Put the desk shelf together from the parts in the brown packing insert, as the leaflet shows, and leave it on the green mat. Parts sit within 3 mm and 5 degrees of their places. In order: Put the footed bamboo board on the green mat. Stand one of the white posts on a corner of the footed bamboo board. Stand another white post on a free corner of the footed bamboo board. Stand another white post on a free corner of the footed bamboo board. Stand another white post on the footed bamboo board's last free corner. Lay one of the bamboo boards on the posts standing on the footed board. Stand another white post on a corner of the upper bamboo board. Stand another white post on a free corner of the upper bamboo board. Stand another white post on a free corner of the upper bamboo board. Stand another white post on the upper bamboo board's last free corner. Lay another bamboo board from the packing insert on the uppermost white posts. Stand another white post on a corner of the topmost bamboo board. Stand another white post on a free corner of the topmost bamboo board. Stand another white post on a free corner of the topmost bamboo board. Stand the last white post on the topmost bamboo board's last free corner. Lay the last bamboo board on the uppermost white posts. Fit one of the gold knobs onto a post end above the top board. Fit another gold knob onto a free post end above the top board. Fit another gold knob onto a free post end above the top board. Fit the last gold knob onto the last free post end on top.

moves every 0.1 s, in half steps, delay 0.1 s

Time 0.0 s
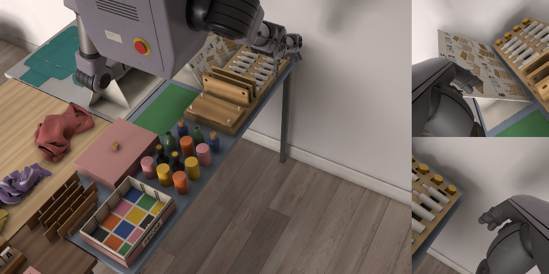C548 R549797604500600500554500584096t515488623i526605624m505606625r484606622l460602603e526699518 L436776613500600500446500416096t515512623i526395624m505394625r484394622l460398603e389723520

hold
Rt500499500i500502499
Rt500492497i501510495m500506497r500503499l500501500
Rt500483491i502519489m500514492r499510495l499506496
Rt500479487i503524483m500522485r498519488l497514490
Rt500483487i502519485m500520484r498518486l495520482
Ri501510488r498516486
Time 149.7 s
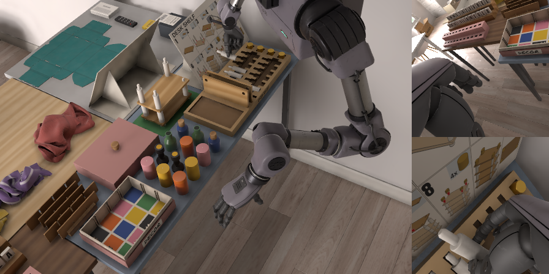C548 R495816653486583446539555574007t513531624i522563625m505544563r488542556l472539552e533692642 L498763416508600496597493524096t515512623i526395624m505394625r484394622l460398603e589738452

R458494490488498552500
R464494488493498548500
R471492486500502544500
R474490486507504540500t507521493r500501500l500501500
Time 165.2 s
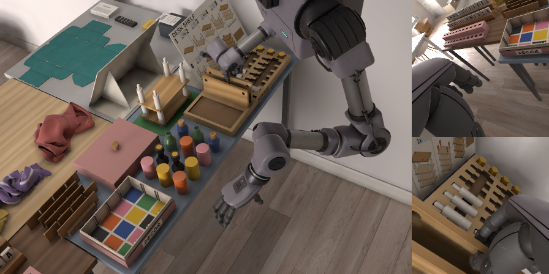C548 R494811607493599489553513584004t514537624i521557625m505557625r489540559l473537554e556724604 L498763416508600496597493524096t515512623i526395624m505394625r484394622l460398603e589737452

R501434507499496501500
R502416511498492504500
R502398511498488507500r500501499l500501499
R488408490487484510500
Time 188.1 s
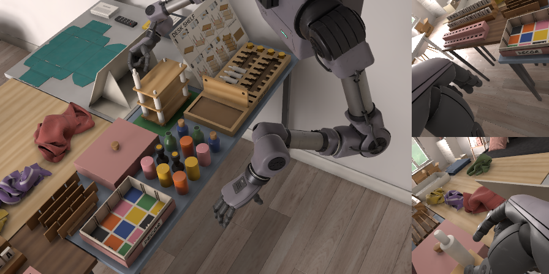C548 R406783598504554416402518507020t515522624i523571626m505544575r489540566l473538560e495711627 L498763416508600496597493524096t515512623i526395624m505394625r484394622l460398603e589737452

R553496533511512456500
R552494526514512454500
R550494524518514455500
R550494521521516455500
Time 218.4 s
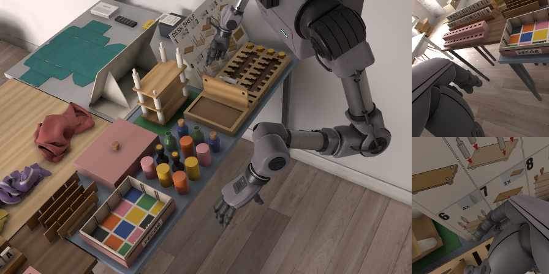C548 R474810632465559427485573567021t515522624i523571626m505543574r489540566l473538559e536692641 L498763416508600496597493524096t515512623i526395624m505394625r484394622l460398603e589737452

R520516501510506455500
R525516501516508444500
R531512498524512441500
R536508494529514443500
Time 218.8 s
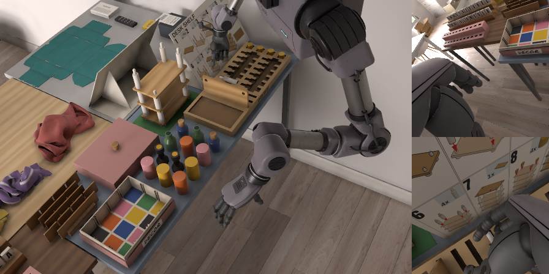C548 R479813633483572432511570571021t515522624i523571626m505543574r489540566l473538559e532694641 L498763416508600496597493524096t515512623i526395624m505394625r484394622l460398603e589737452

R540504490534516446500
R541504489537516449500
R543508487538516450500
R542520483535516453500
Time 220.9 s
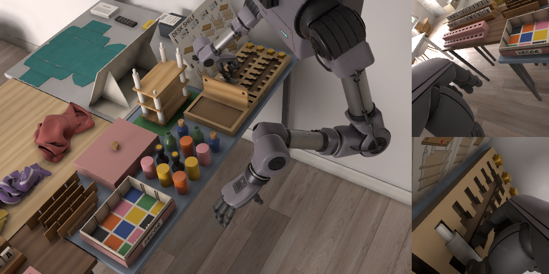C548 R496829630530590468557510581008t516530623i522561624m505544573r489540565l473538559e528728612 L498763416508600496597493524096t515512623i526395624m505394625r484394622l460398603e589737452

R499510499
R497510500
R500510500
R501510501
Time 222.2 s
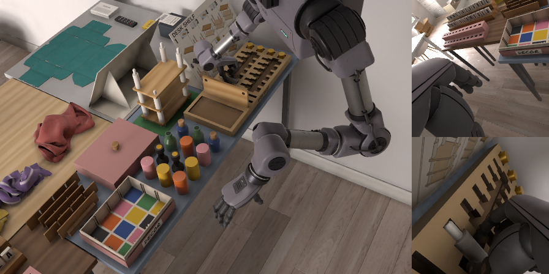C548 R496833630530590468557510581012t515528623i522567625m505543574r489540566l473538560e525731608 L498763416508600496597493524096t515512623i526395624m505394625r484394622l460398603e589737452

hold
Rt500501500i500499500
Rt501508497i499492497m500500499r500500498l500500499
Rt502516495i499484494m500500497r500500497l500500497
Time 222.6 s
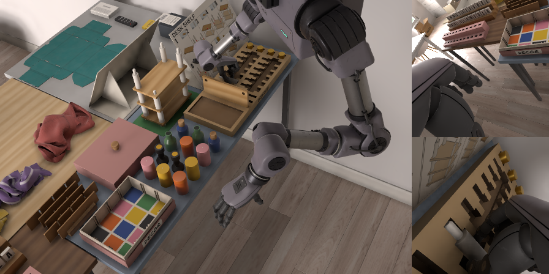C548 R496834630530590468557510581010t515529624i522565626m505543574r489540566l473538560e525731608 L498763416508600496597493524096t515512623i526395624m505394625r484394622l460398603e589737452

Rt502520493i498480492r500500497
Rm500500497r500500497l500500497
R500496500t503520494m500500497r500500497l500500498
R500480500m500500497r500500497l500500498
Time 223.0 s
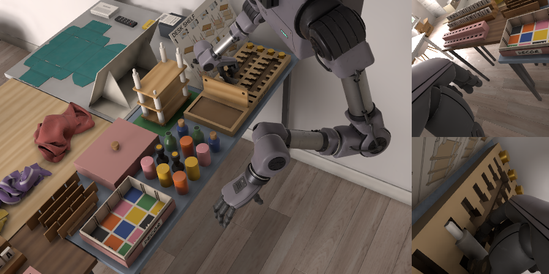C548 R496834630530590468557510581007t514531624i522563625m505543570r489540562l473538556e525731608 L498763416508600496597493524096t515512623i526395624m505394625r484394622l460398603e589737452

R499464501499500501500m500500497r500500497l500500498
R496452501498498504500
R490442498493496510500m500500497r500501497l500501498
R478432488480492522500
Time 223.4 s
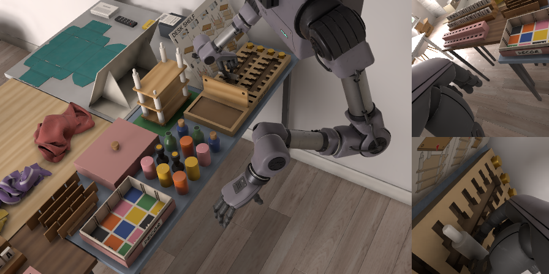C548 R495825630528591468556512582007t513531624i522563625m505543567r489540559l473538554e530726614 L498763416508600496597493524096t515512623i526395624m505394625r484394622l460398603e589737452

R464428476468486533500t505519493m500500497l500501498
R452428463458480537500m500501498r500501499
R443436452452478537500
R435442446449478539500m500501499r500502499l500501499
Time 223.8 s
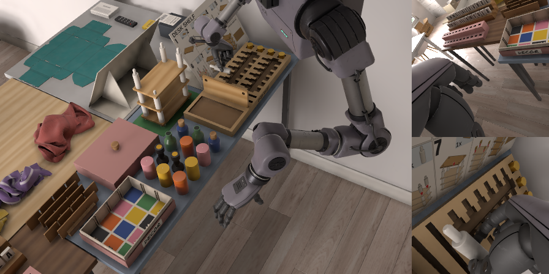C548 R488812625513587452543538582007t513532624i522563625m505544564r488541557l473539552e533705635 L498763416508600496597493523096t515512623i526395624m505394625r484394622l460398603e589737452

R438454449451480538500
R445470450452484542500
R450486456456488550500
R460496463461494555500
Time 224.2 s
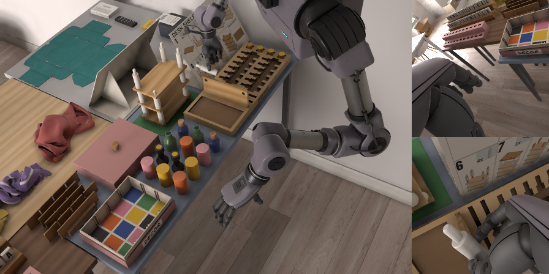C548 R473800610497563423510577563008t513532624i522563625m505545563r488543556l472540551e521685646 L498763416508600496597493524096t515512623i526395624m505394625r484394622l460398603e589737452

R468500475470502556500
R474498484481506550500t506519494i498480493l500501500
R479496487490508542500
R482496487492508538500
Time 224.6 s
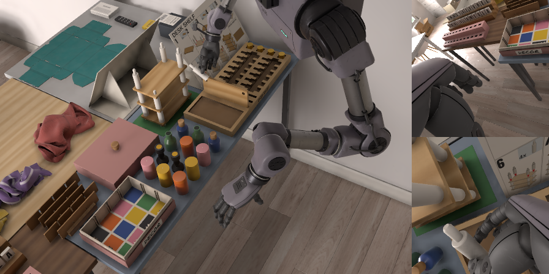C548 R466799604476543413479585548008t514531624i522563625m505545563r488543556l472540551e528689644 L498763416508600496597493524096t515512623i526395624m505394625r484394622l460398603e589737452

R479494481496512545500
R474488475501520554500
R480488470504520548500e561548462
R484488474506518536500
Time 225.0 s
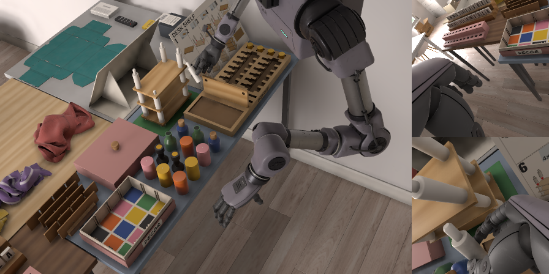C548 R460797600454530416456574550008t514531624i522563625m505545563r488543556l472541551e538696639 L498763416508600496597493524096t515512623i526395624m505394625r484394622l460398603e589737452

R482488481508518526500
R486490480508518523500
R481488471513522526500
R466478461522532532500
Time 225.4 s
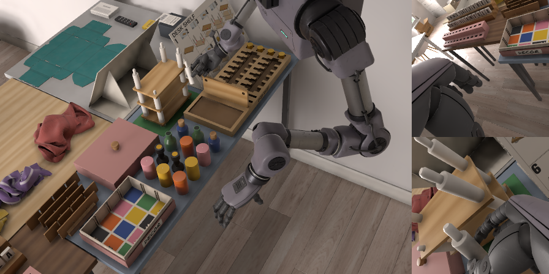C548 R456794595438524425449561561008t514531624i522563625m505545563r488543556l472541551e544703633 L498763416508600496597493524096t515512623i526395624m505394625r484394622l460398603e589738452

R452468452527544532500
R444462446532550525500
R437454444535554514500
R427444443534556501500
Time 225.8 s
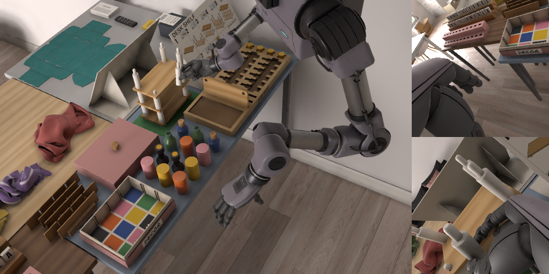C548 R444787586413522456465535587008t514531624i522563625m505545563r488543556l472541551e551717618 L498763416508600495597493524096t515512623i526395624m505394625r484394622l460398603e589738452

R421444445530554491500
R420448449525550482500
R431468458516540479500t505521493
R453504473509526483500
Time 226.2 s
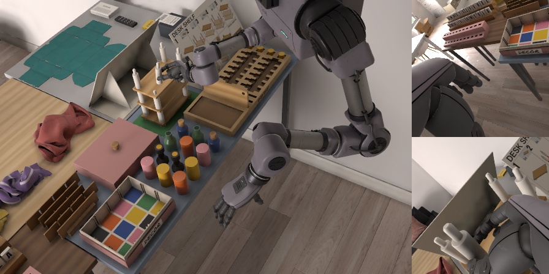C548 R427776576406535498504517598008t514531624i522563625m505545563r488543556l472541551e543735593 L498763416508600495597493524096t515512623i526395624m505394625r484394622l460398603e589738452

R476530487506514489500
R492536494
R497530500
R501516501
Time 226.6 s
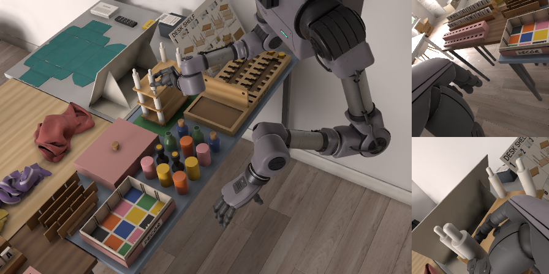C548 R422782574410542508514513598008t514531624i522563625m505545563r488543556l472541551e533741580 L498763416508600495597493524096t515512623i526395624m505394625r484394622l460398603e589738452

hold
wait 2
R499500501
R499502501
R499506501501500499500
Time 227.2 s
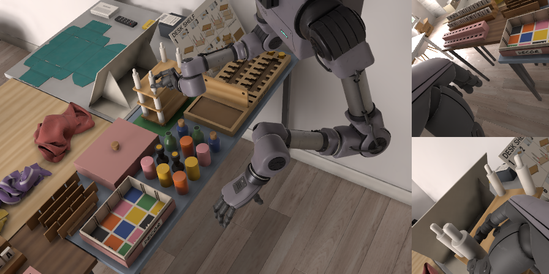C548 R422783574409542508514513598008t514531624i522563625m505545563r488543556l472541551e533741580 L498763416508600496597493524096t515512623i526395624m505394625r484394622l460398603e589737452

R499508501
R500510500
R500512500
R500512500
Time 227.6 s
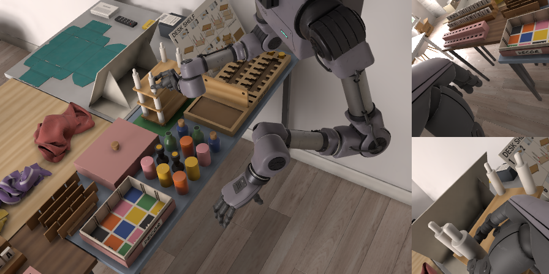C548 R422784574410542508514512598008t514531624i522563625m505545563r488543556l472541551e532741579 L498763416508600496597493524096t515512623i526395624m505394625r484394622l460398603e589737452

R500510500
R500512500
R500512500
R500508500
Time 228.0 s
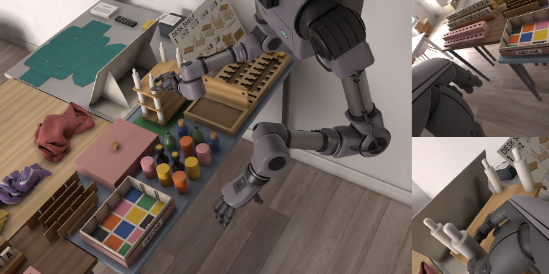C548 R422787574410542508514512598008t514531624i522563625m505545563r488543556l472541551e532741579 L498763416508600496597493524096t515512623i526395624m505394625r484394622l460398603e589737452

hold
hold
Rt505517494i499485494
Rt502507498i500494498
Rt499500500i500501500
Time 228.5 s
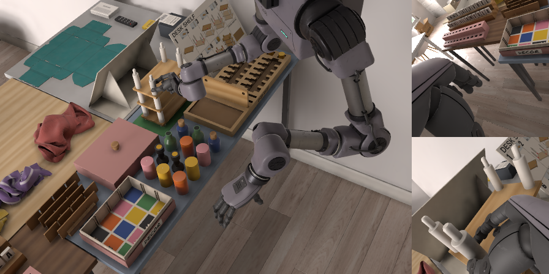C548 R422788574410542508514512598008t515531624i522563625m505545563r488543556l472541551e532741578 L498763416508600496597493524096t515512623i526395624m505394625r484394622l460398603e589737452

R500502500t500499500
Rt500499500
Ri500501500
Rt500498500i500502500
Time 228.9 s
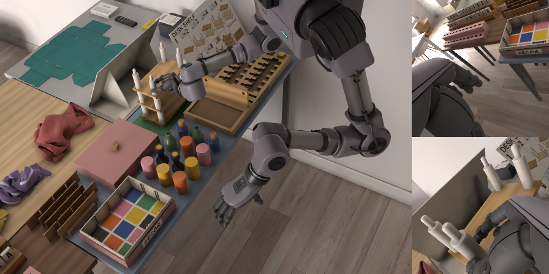C548 R422788574410542508514512598011t515528624i522565625m505545563r488543556l472541551e532741578 L498763416508600496597493524096t515512623i526395624m505394625r484394622l460398603e589737452

Rt500493500i501507500m500499503r500499502l500499502
Rm500500506r500499505l500499504
R500500500i500504500m500500506r500499505l500499504
R503500500m500500506r500499505l500499505
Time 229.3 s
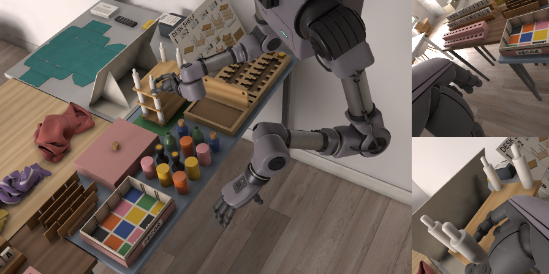C548 R422788574410542508514512598019t515523624i523570625m505544566r488542558l472540553e532741578 L498763416508600496597493524096t515512623i526395624m505394625r484394622l460398603e589738452

R510494499m500499505r500499505
R520488498m500499504r500499504l500499503
R528482498r500499503l500499502
R531480498
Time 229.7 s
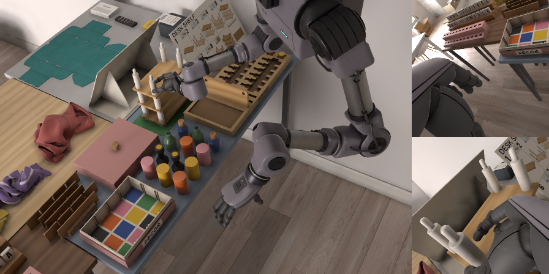C548 R424787574410542508514512598021t515521624i523571625m505543573r489541564l473539558e534741578 L498763416508600496597493524096t515512623i526395624m505394625r484394622l460398603e589737452

R537486498497498503500
R541492500497494506500
R535498503497492508500
R524504502497492508500
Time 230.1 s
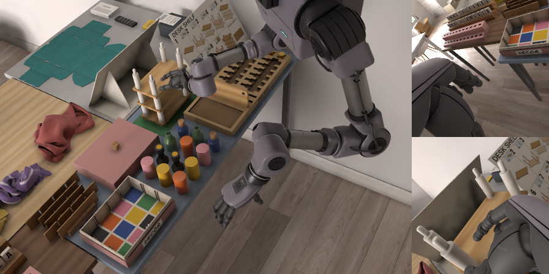C548 R431784574409541506513514598021t515521624i523571625m505543574r489540566l473538559e543738579 L498763416508600496597493524096t515512623i526395624m505394625r484394622l460398603e589737452

R511504500
hold
hold
hold
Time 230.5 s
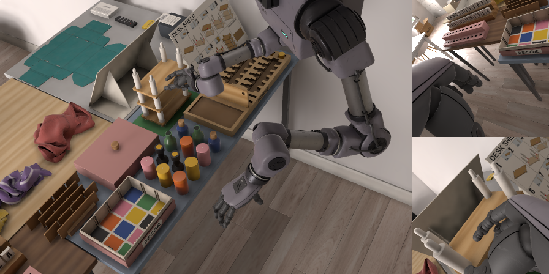C548 R436784574407537502508515598021t515521624i523571625m505543574r489540566l473538559e547737580 L498763416508600496597493524096t515512623i526395624m505394625r484394622l460398603e589737452

hold
Rt500498501i500504501m500500504
Rt500488502i501515502m500503520
Rt500476501i502522501m500524542
Rt501472498i503527498m500547543
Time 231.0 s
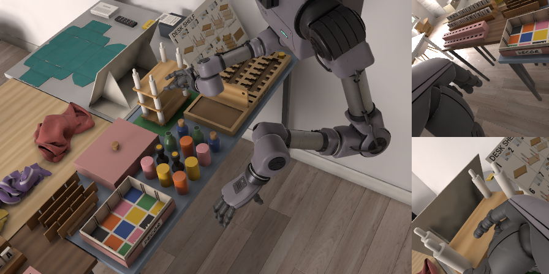C548 R435784574407538502508515598034t514514626i524582627m505544588r489540566l473538559e547737580 L498763416508600496597493524096t515512623i526395624m505394625r484394622l460398603e589737452

Rt501479497i502519497m500551528
Rm500540508
Ri500503499m500521501
hold
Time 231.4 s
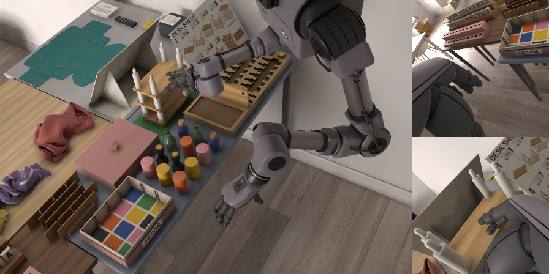C548 R435784574407538502508515598096t515489623i526604625m505601625r489540566l473538559e547737580 L498763416508600496597493524096t515512623i526395624m505394625r484394622l460398603e589737452

R501500499499498501500t500501500i500499500m500497500
R513504499497494506500t500504501i499494501m500491500
R527510502494486511500t500507501i499491501m500489500
R545522507488474519500t500509501i499490500m500489500
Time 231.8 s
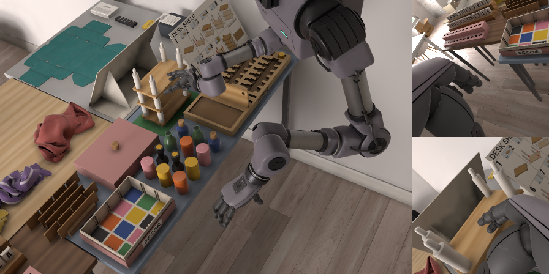C548 R437785573406535498504517598094t515491624i525600626m505599625r489540566l473538559e549736581 L498763416508600496597493524096t515512623i526395624m505394625r484394622l460398603e589737452

R556534510481462523500t500510500i499490500m500490500
R560542515473454518500t500511500i499491500m500489500
R555542517467448512500t499511500i499490500m500489500
R549538520465448500500t499511500i499490500m500489500
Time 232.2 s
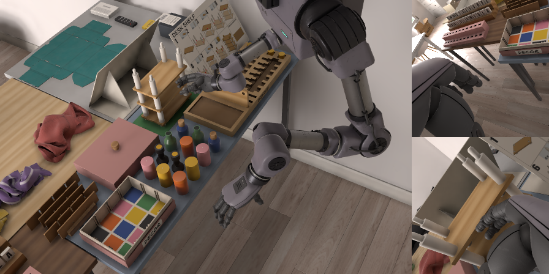C548 R449791574408517465472532591067t515504624i524587626m505585625r489540566l473538559e559729590 L498763416508600496597493524096t515512623i526395624m505394625r484394622l460398603e589737452

R542532518466450490500t500511500i499490500m500489500
R526520514475464488500t500511500i499490500m500489500
R517512506485478487500t500510500i499489500m500490500
R510506505490486490500t500510500i499489500m500495500
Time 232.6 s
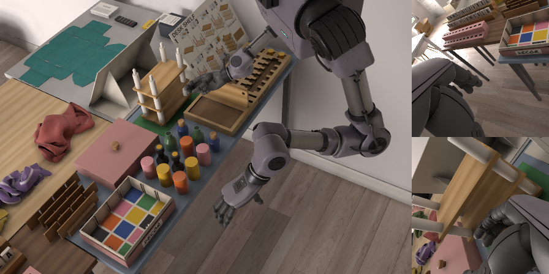C548 R457797576425511435449552569040t515518624i523574626m505571625r489540566l473538559e561722603 L498763416508600496597493524096t515512623i526395624m505394625r484394622l460398603e589737452

R507504504492488491500t500510500i499494500m500495500
R507506504492488491500t500509500i499494500m500496500
R507506507492488491500t500503499i500495499m500496499
R508504506490486487500t500500499i500498500m500499500e506498500
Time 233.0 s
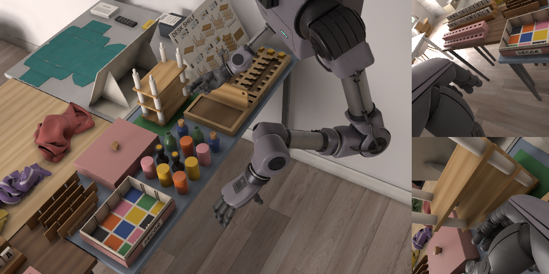C548 R459798577431512428446559561022t515528625i522565626m505565625r489540566l473538559e560720607 L498763416508600496597493524096t515512623i526395624m505394625r484394622l460398603e589737452

R513504507490480471500t500499500i500499500e493482534
R518506508489476459500t501508499i500496499m500497499r500500499l500500499
R515498510493480457500t500499501i500500499m500499500r500500501l500500501
R515496508498486458500t500501500i500501500r500500501l500500501
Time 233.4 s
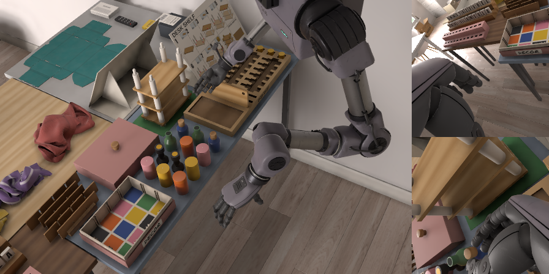C548 R463800578448520417454576547014t515532624i522560625m505562625r489540565l473538559e558716614 L498763416508600496597493524096t515512623i526395624m505394625r484394622l460398603e589737452

R517498506504490461500
R519492512513496455500
R528488518521504447500
R533484524531512449500
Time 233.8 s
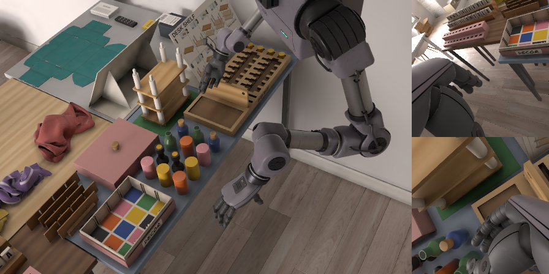C548 R467799580461536415475584548017t515531624i522563625m505562625r489540566l473538560e555709623 L498763416508600496597493524096t515512623i526395624m505394625r484394622l460398603e589737452

R536480527540518455500
R542480530542522460500
R544480532546526465500
R543484534549528468500
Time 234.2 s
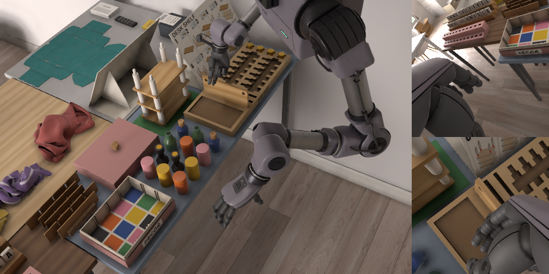C548 R477796588471574439515567573017t515531624i522563625m505562625r489540566l473538560e554705627 L498763416508600496597493524096t515512623i526395624m505394625r484394622l460398603e589737452

R540490534549528468500
R537502531548528466500
R533514529546526465500
R524532516535520470500
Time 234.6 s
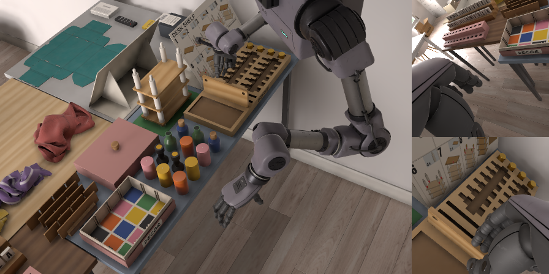C548 R486795597483595475544530585017t515531624i522563625m505562625r489540566l473538560e558717613 L498763416508600496597493524096t515512623i526395624m505394625r484394622l460398603e589737452

R514548506520512481500
R507550502509506492500
R504542499
R501526499
